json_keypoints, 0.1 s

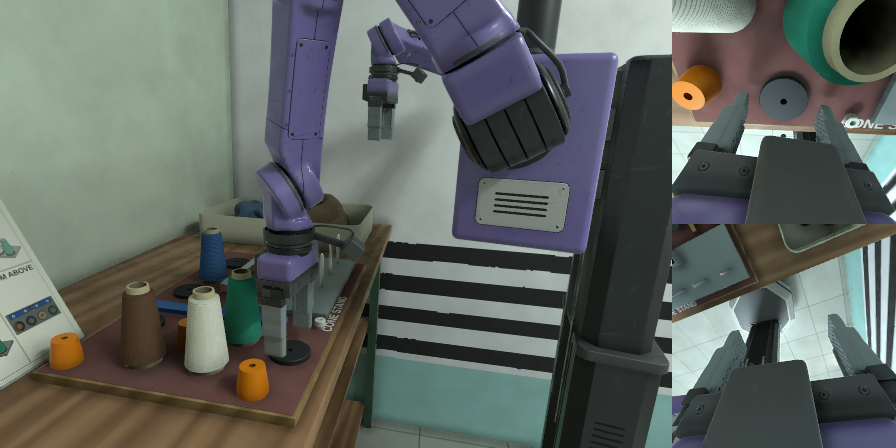R 356 -231 315, 0 0 -100, 0 -100 0, 94. L 325 276 50, -1 0 -100, 4 -100 0, 76. Base. Camera 62 762 341, 37 -90 -23, -92 -38 3
{"right": {"points": [356.0, -230.9, 435.3, 356.2, -173.7, 315.3, 356.3, -287.7, 315.2]}, "left": {"points": [325.8, 276.4, 170.2, 327.2, 228.0, 50.4, 322.9, 323.9, 50.0]}, "base": [0.0, 0.0, 0.000]}

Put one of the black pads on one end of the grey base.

{"right": {"points": [356.2, -231.1, 435.2, 356.3, -173.9, 315.3, 356.4, -287.9, 315.1]}, "left": {"points": [325.6, 276.4, 151.1, 327.3, 228.0, 31.3, 323.0, 323.9, 30.9]}}
